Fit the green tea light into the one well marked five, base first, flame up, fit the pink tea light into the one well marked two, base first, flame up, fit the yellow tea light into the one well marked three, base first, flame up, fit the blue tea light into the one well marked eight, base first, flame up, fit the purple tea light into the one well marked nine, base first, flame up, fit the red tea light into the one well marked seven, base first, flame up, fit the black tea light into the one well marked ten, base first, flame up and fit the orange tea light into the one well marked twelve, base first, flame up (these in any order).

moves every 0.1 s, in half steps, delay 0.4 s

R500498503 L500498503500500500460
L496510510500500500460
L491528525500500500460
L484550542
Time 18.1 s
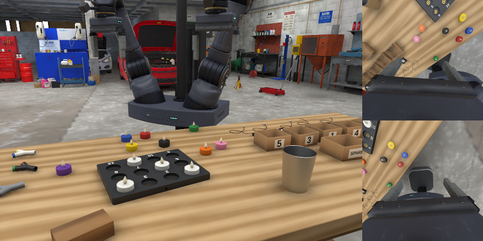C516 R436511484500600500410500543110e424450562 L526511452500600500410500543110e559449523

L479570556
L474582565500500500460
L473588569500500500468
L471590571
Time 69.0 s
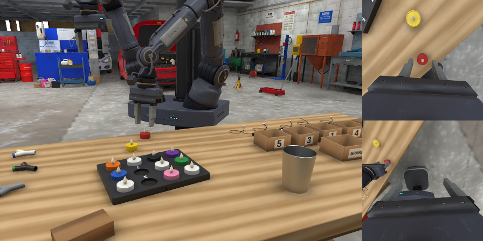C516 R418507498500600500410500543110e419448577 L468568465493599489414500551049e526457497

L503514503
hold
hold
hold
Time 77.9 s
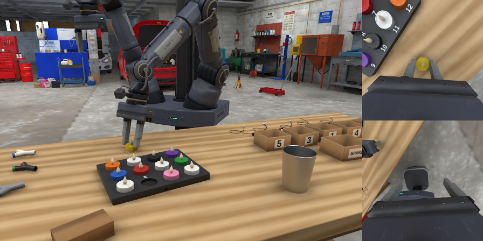C516 R418507498500600500410500543110e419448577 L461576437486596477414500551035e518468485

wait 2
L501476499
L504452493500498500500
L514434470
L524436444500496500500
L534454415500496500500
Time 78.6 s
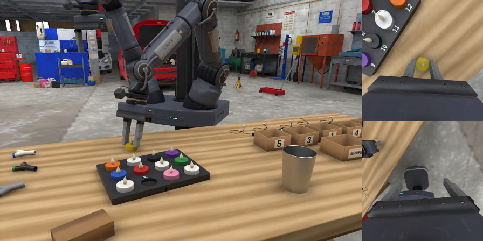C516 R418507498500600500410500543110e419448577 L461576437486596477414500551035e518468485

L539480400500496500500
L544496391500496500500
L542498393499496501500
L542498390497494500500
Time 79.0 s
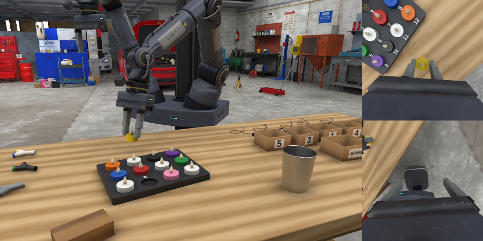C516 R418507499500600500410500543110e419448577 L463565431486596477413500550035e523466486

L541500394
L540500396499496499500
L539504400500496500500
L531512418
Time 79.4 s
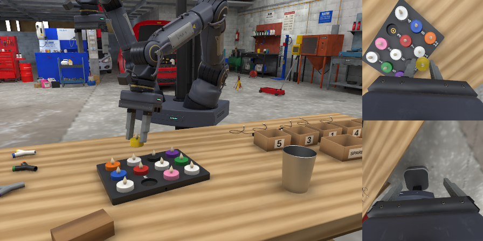C516 R418507498500600500410500543110e419448577 L471563409487596477412499548035e526474478

L524522441497496500500
L512524468
L505520488
L501510499
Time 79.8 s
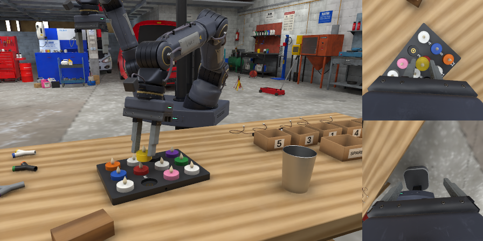C516 R418507498500600500410500543110e419448577 L479563388488596477411500545035e524488468

L500504503
hold
hold
L502508504
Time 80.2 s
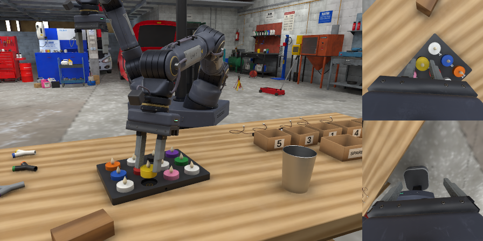C516 R418507498500600500410500543110e419448577 L482568379488596475410500543035e522498464

L502518504
L501522501
L501516501
L500514503
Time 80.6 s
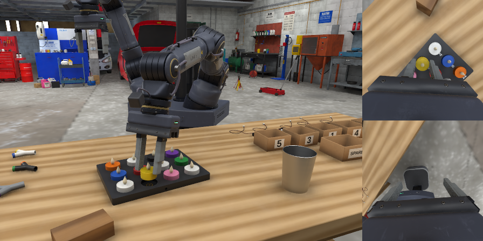C516 R418507498500600500410500543110e419448577 L482569379488596475410500543035e522499464

L500510503
L500506503
hold
hold
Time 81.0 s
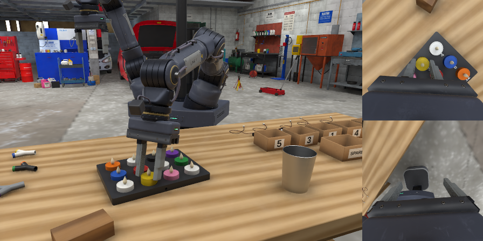C516 R418507498500600500410500543110e419448577 L482573379488596475410500543035e522500463

L500484503
L500470503
L500470500
hold
L500498503
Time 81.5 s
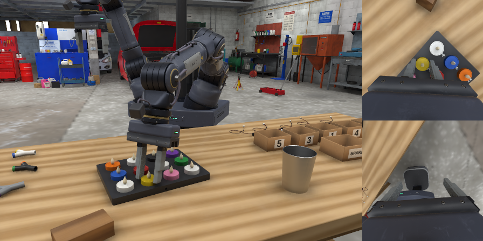C516 R418507498500600500410500543110e419448577 L482574379488596475410500543035e522500463

hold
hold
L501502501
L500508500
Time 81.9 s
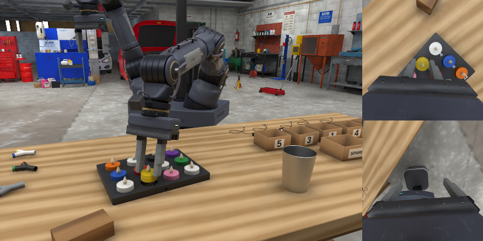C516 R418507498500600500410500543110e419448577 L482570379488596475410500543035e522499464

L500514500
L500514500
L501512501
L500516503
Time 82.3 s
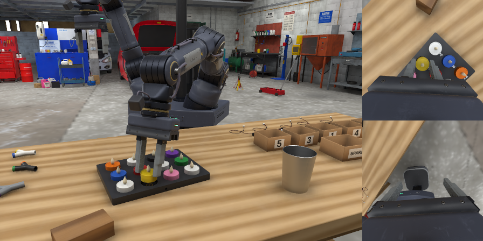C516 R418507498500600500410500543110e419448577 L482571379488596475410500543035e522499464

hold
L501514501
hold
hold
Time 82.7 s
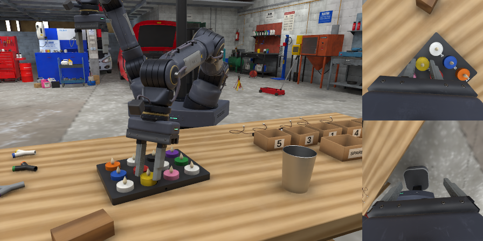C516 R418507499500600500410500543110e419448577 L481572379488596475410500543035e521500463

L501494501
L500476503
L500472503
hold
hold
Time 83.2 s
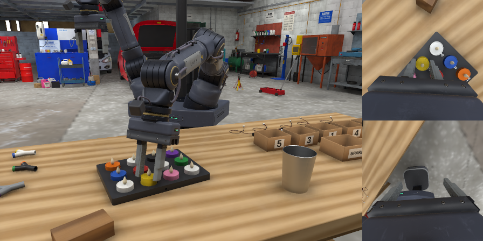C516 R418507499500600500410500543110e419448577 L482573379488596475410500543035e522500463

hold
L501502501505500497500
L502504504510500495500
L500508506508500497500
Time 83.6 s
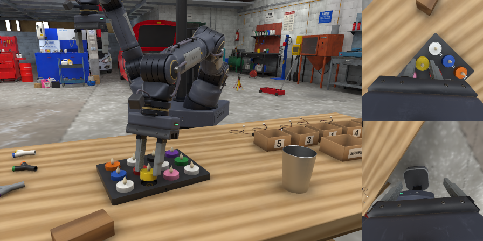C516 R418507498500600500410500543110e419448577 L482570379488596475410500543035e522499464

L500508503
L500512503
L502514504
L503514503
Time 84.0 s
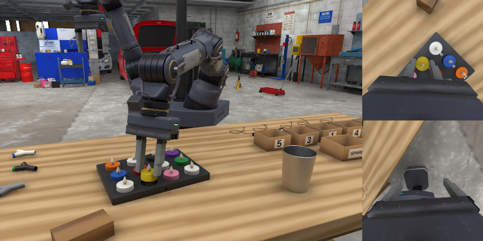C516 R418507498500600500410500543110e419448577 L482570379490597479410500543035e520502463

L501512501
hold
hold
L500500503500500500514
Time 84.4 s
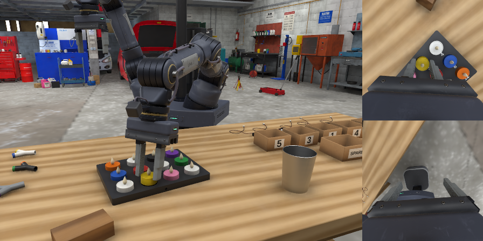C516 R418507498500600500410500543110e419448577 L482573380490597480410500543035e519504463

hold
hold
hold
hold
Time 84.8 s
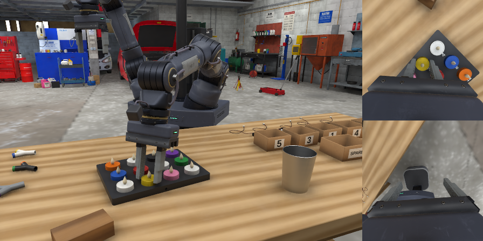C516 R418507498500600500410500543110e419448577 L482574380491598480410500543035e519505462

hold
L500476503
L502454504
L503426508
L507414519
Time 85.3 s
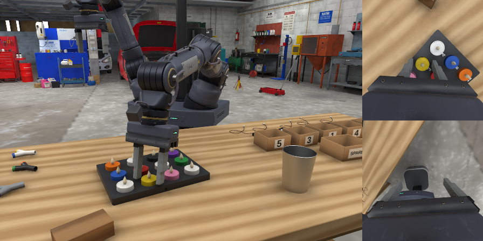C516 R418507498500600500410500543110e419448577 L482575380491598480410500543049e519505462

L511414539
L517422559e547406537
L522442568
L522462565
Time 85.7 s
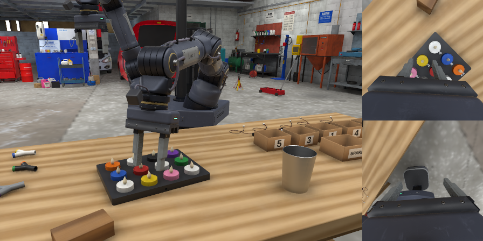C516 R418507498500600500410500543110e419448577 L482564380490597480410500543049e519501464

L517476550
L510484536
L505492518
L503496508
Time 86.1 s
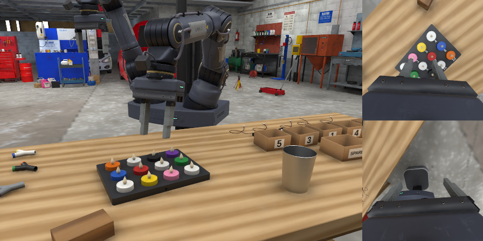C516 R418507499500600500410500543110e419448577 L486551391491597480410500543049e527484471

hold
hold
hold
hold
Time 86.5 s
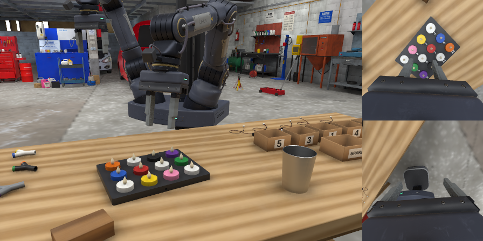C516 R418507498500600500410500543110e419448577 L488548397491597480410500543049e532476476

hold
hold
hold
hold
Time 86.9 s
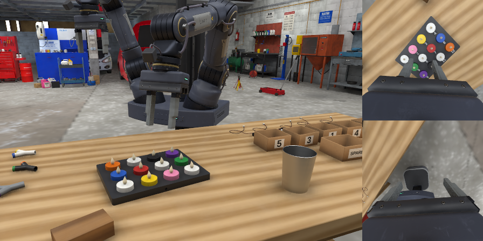C516 R418507498500600500410500543110e419448577 L488548397491598480410500543049e532475476

hold
hold
hold
hold
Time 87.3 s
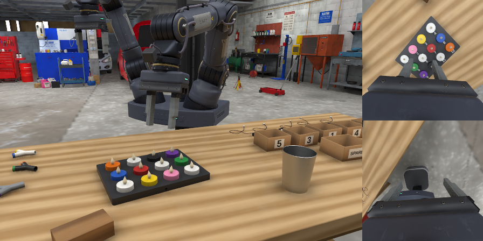C516 R418507498500600500410500543110e419448577 L488548397491598480410500543049e532475476

done
